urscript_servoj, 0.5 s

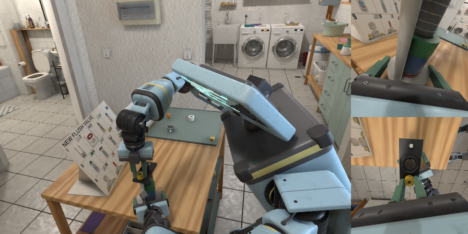R joints 159 2 -119 78 -46 77 149, 516 20 1004, 0 0 -100, -100 -3 0, 24. L joints 115 38 -111 110 -52 -5 -51, 507 -22 842, 29 -90 -32, -95 -31 1, 99. Torso joints 339. Base. Camera 327 641 1553, 7 -88 -47, -100 -5 -6
servoj([2.7788, 0.0271, -2.0745, 1.3543, -0.8056, 1.3375, 2.5995]) # right
rq_move(200) # right
servoj([2.0048, 0.6611, -1.9350, 1.9258, -0.9020, -0.0799, -0.8887]) # left
rq_move(24) # left
set_torso([0.339])
set_base([0.000, 0.000, 0.0000])

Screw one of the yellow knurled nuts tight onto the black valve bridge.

servoj([2.7780, 0.0273, -2.0747, 1.3558, -0.8068, 1.3359, 2.6007]) # right
rq_move(168) # right
servoj([2.0016, 0.6571, -1.9404, 1.9200, -0.9039, -0.0778, -0.8913]) # left
rq_move(51) # left
